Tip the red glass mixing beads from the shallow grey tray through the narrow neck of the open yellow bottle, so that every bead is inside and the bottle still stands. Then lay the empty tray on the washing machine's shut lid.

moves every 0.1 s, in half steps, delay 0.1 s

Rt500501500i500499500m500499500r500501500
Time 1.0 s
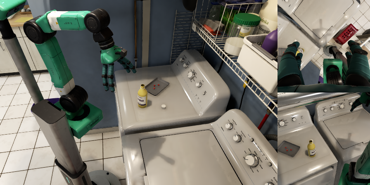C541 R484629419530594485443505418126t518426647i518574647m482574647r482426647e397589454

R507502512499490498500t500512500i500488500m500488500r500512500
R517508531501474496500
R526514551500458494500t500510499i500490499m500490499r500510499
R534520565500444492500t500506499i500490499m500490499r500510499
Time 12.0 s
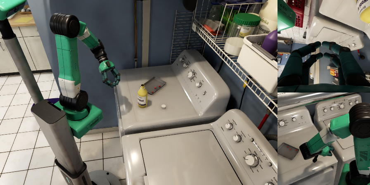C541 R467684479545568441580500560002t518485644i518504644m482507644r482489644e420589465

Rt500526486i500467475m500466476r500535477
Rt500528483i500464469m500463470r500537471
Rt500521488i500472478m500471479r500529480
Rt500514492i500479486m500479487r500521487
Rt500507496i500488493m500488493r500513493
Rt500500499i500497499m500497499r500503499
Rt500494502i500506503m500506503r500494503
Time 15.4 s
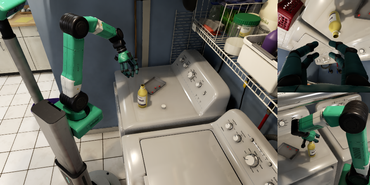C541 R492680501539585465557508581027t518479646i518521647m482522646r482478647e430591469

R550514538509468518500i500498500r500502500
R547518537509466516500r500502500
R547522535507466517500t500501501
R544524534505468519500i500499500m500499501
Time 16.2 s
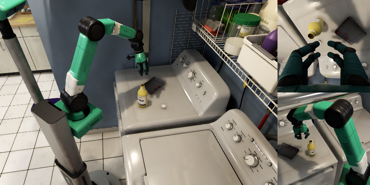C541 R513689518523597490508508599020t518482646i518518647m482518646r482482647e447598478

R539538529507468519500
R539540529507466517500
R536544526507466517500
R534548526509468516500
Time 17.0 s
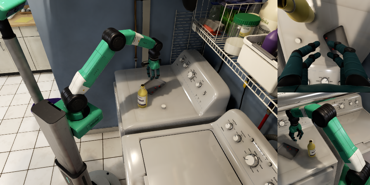C541 R528708531497600506460494592019t518483647i518517647m482517646r482483647e472617488

R533568524514468515500
R533572524516468512500
R531574523517468508500
R526572520516472506500
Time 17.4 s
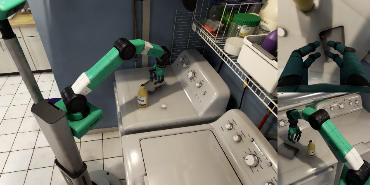C541 R535722537484598513441480578019t518483647i518517647m482517646r482483647e484634491

R521558515513480503500
R513538511510486499500
R505518505
R502506501502498499500
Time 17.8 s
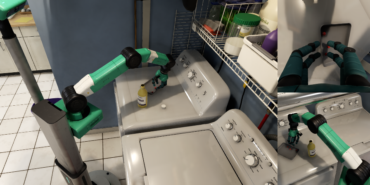C541 R539735540478596519430471565019t518483647i518517647m482517646r482483647e491647493

hold
hold
R498518501
R497536503
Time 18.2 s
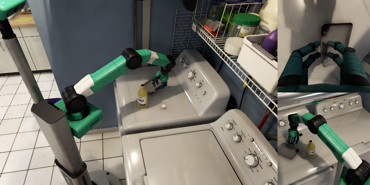C541 R539735541478596520429471564019t518483647i518517647m482517646r482483647e492648493

R497544505
R497538505
R497530503
R496522501t500505500i500494500m500495500r500505500
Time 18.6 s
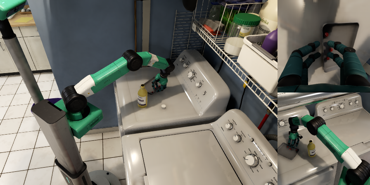C541 R539743541478596519429471564019t518483647i518517647m482517646r482483647e493652494

R498514501
R500508500t500505500i500494500m500495500r500505500
R500504500t500505500i500494500m500495500r500505500
R500504500t500505500i500494500m500495500r500505500
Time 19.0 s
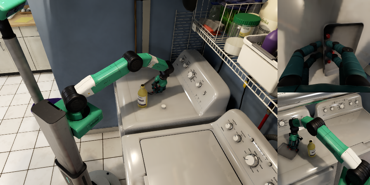C541 R538747542478596520429471564008t518488647i518512647m482513647r482487647e493653495

R500506500t500505500i500494500m500495500r500505500
R500506500t500505500i500498499m500495500r500505500
Rt500506497i500490495m500492496r500508496
R500504500t500518489i500471483m500473484r500525485
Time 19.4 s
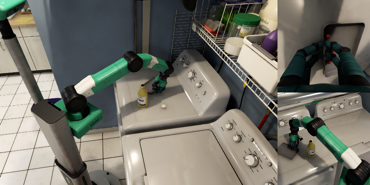C541 R538747542479596520429471564000t518492647i518508648m482509647r482492647e493654495

Rt500529480i500458468m500459469r500538471
Rt500531477i500454462m500456464r500541466
R500500500t500531478i500455463m500457465r500541467
R500492500t500530479r500540468
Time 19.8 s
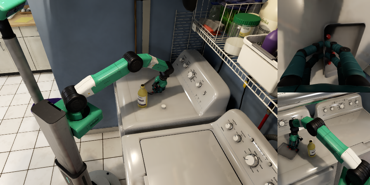C541 R538748541478596519429471564000t518495645i518507646m482507646r482495645e493654495

R500484500
R500474500
R500470500
R501470502
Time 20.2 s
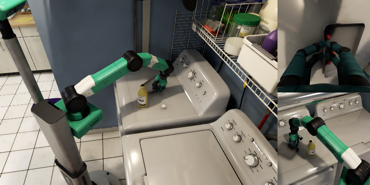C541 R538745541479596519429471564000t518495645i518507646m482507646r482495645e493652494

R500474500
R500486500
hold
hold
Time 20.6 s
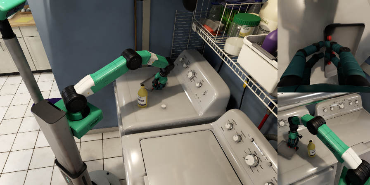C541 R538740542479596519429471564000t518495645i518507646m482507646r482495645e492650494

R500490500499500496500
R498478499495502491500
R491458498489506482500
R486444495483514476500
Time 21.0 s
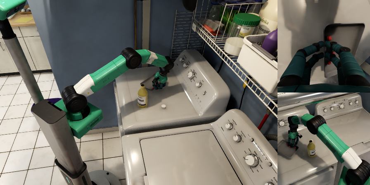C541 R538738541482597518429474565000t518495645i518507646m482507646r482495645e491647494

R481438493481520474500
R478440487481526476500
R477444485483530482500
R477444483486532485500
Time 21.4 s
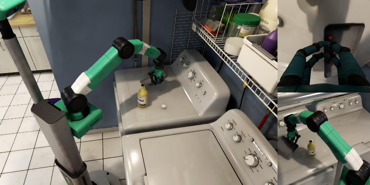C541 R535726539501600507436495577000t518495645i518507646m482507646r482495645e479631495

R473446483487534489500
R470448479487536491500
R466446474490538494500
R465446470493538496500
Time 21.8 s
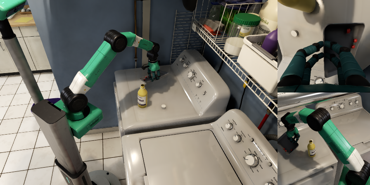C541 R530714535511599495457509590000t518495645i518507646m482507646r482495645e470620494

R462446467493538498500
R458446466496540499500
R455448462497538497500
R452450459498536492500
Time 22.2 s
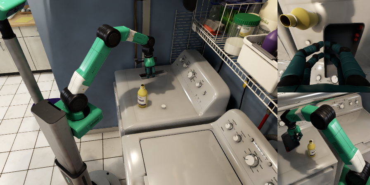C541 R522703528511599488485514598000t518495645i518507646m482507646r482495645e462611490

R449454456500536485500
R447456456499536482500
R444458455499534480500
R446462452499532480500
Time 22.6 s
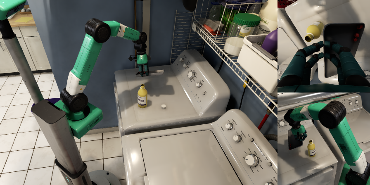C541 R511693518517597484513514598000t518495645i518507646m482507646r482495645e450601481

R446466452496532478500
R443470451496532478500
R441474452496532478500i500455462m500457464r500540469
R440478448496532476500
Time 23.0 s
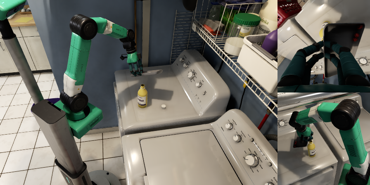C541 R501686509527594478534512593000t518495645i518507646m482507646r482495645e436593472

R440482446494532477500
R437488444494532477500
R437492442494530477500
R434498439492530477500
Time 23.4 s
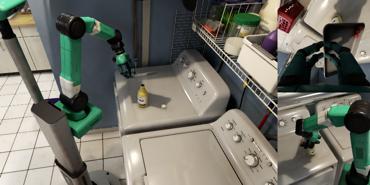C541 R489682497536588468557506582000t518495645i518507646m482507646r482495645e425589464

R431504436487528476500
R431510436484524477500
R445512450481518482500
R467510470482510486500
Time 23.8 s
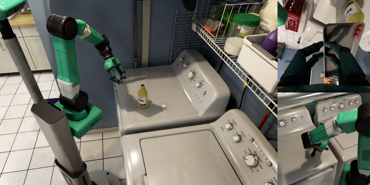C541 R475681483543578454573500569000t518495645i518507646m482507646r482495645e419588458

R486506487488506493500
hold
R499500498
hold
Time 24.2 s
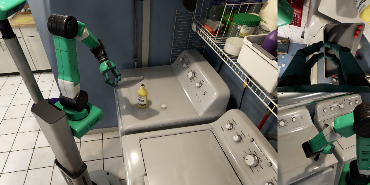C541 R469683477546568444577500564000t518495645i518507646m482507646r482495645e419588461

R502500499
R517502487498498501500
R536506474498494501500r500539470
R557508466496486501500
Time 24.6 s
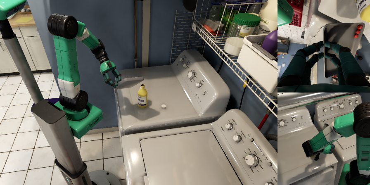C541 R469683477546568443577501564000t518495645i518507646m482507646r482495645e419588461

R572510466494480502500
R580512474492474502500
R583516486490472503500
R575516501490472501500
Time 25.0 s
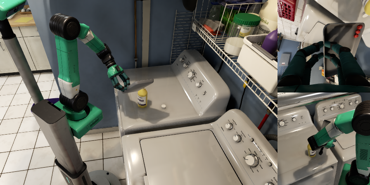C541 R485685470552567447568505573000t518495645i518507646m482507646r482495645e422588460

R563516512490472501500
R543514520494480500500
R527512522496488501500
R512508515
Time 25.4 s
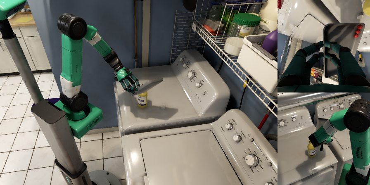C541 R498689471560564453554511583000t518495645i518507646m482507646r482495645e429590465

hold
R500500500501498498500
hold
hold
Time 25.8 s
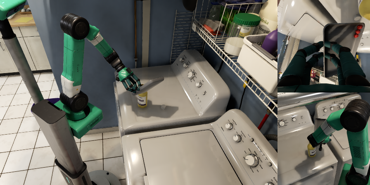C541 R500690473561564454552512585000t518495645i518507646m482507646r482495645e430591466

R486490525478502487500
R472480549454502475500
R463480570437500465500
R460486575426500458500
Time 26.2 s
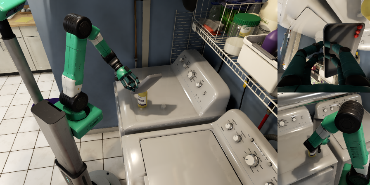C541 R497687477566550445553520582000t518495645i518507646m482507646r482495645e432593476

R460498573424500454500
R462510568426500456500
R471514553439500465500
R484508527468500482500
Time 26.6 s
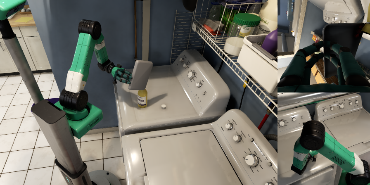C541 R489685492574494433563541565000t518495645i518507646m482507646r482495645e436616513

R495498505
R499486498
R501480504
R500478506
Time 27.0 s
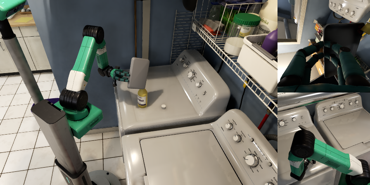C541 R487684496572479434567545559000t518495645i518507646m482507646r482495645e436624520

R499478504
R499478504
R501482504t500529480i500455461m500457463r500539471
hold
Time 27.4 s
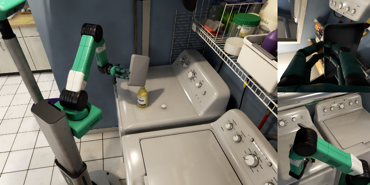C541 R487679497572479434567545559000t518495645i518507646m482507646r482495645e435620517

hold
hold
hold
hold
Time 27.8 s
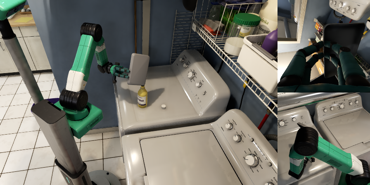C541 R487678497573479434567545559000t518495645i518506646m482506645r482495645e435619517

hold
hold
hold
hold
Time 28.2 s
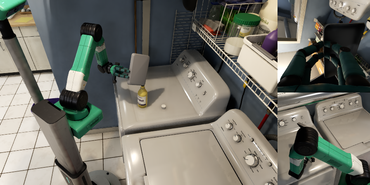C541 R487678497573479434567545559000t518495645i518506646m482506645r482495645e435619517

hold
hold
hold
hold
